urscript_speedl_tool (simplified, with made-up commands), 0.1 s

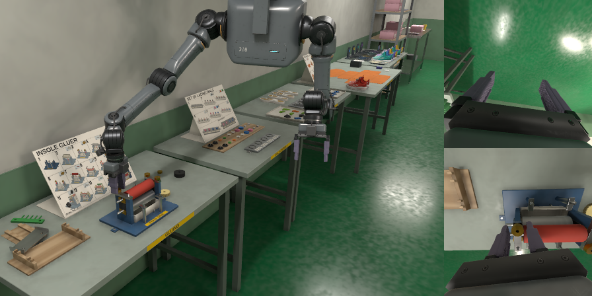R -392 755 1392, 0 100 0, 38 0 92, 36. L 337 581 1329, -2 94 -35, 95 -9 -31, 94. Base. Camera 908, 1 38 92, 100 -2 0

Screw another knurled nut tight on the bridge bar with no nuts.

right: speedl(in_tool([0.000, 0.000, 0.000, -0.01, 0.01, -1.04]), a=5)
right: rq_move(158)
left: speedl(in_tool([0.000, 0.000, 0.000, 0.00, 0.00, 0.00]), a=5)
left: rq_move(0)
set_base([0.000, 0.000, 0.00])
